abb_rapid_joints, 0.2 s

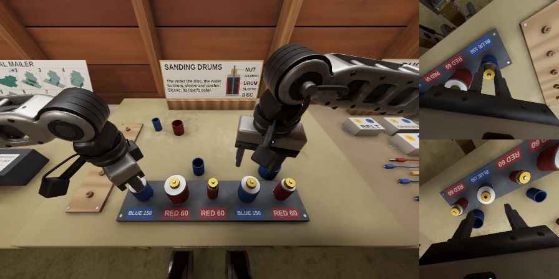R joints 90 39 -80 130 -83 98 106, 304 -109 981, 0 0 -100, 24 97 0, 66. L joints 89 60 -90 141 89 -90 -142, 281 187 935, 0 0 -100, 69 72 0, 24. Torso joints 393. Base. Head 0 47. Camera 120 0 1265, 68 0 -73, 0 -100 0
T_ROB_R: MoveAbsJ [89.8,38.9,-79.8,130.3,-83.4,97.9,105.6], vmax, fine, tool0;
T_ROB_R: g_MoveTo 66.4;
T_ROB_L: MoveAbsJ [88.8,59.5,-89.6,140.9,89.2,-90.1,-142.2], vmax, fine, tool0;
T_ROB_L: g_MoveTo 23.7;
Set_torso [392.7];
Set_base [0.0,0.0,0.0];
Set_head [0.0,47.0];

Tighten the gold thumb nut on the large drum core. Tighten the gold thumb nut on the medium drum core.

T_ROB_R: MoveAbsJ [92.3,38.5,-77.5,126.8,-79.9,100.2,103.0], vmax, fine, tool0;
T_ROB_R: g_MoveTo 70.4;
T_ROB_L: MoveAbsJ [88.7,59.3,-89.4,140.7,89.2,-90.2,-148.8], vmax, fine, tool0;
T_ROB_L: g_MoveTo 13.7;
